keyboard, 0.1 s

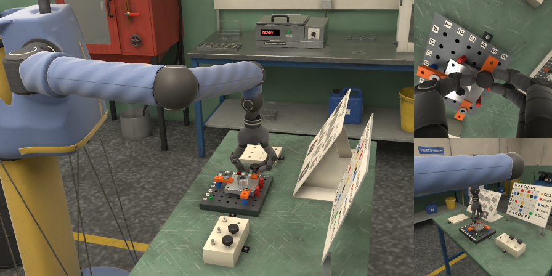R 117 870 1594, 0 100 -1, 99 0 11, 29, tips 0 -26 159, 15 26 159, -15 24 160. Base. Camera 945, -3 42 91, 100 6 0

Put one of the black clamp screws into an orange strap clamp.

> d1 q10
